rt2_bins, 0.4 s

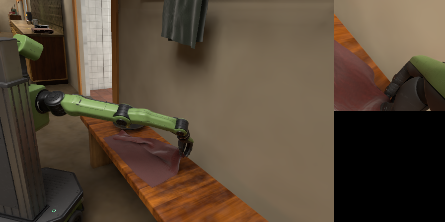R 210 -803 100, -6 7 -100, 92 -38 -8, 0, tips 17 39 123, 21 54 125, 4 53 125, -13 49 122. Camera -913 -887 796, 92 15 -37, 19 -98 7

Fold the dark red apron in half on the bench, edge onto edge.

0 126 130 131 130 128 129 254 127 122 131 128 131 130 128 129 128 128 128 128
